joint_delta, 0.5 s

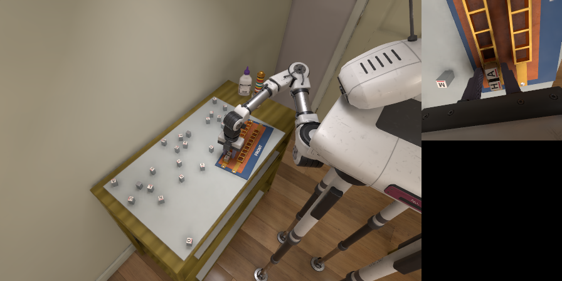R joints 56 110 -90 138 103 -75 160, 552 76 49, 0 0 -100, -98 -18 0, 33. Torso joints 688. Base. Camera 191 680 967, 40 -51 -76, -78 -63 1

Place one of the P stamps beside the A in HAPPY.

R499505538468540472457500 B500500500
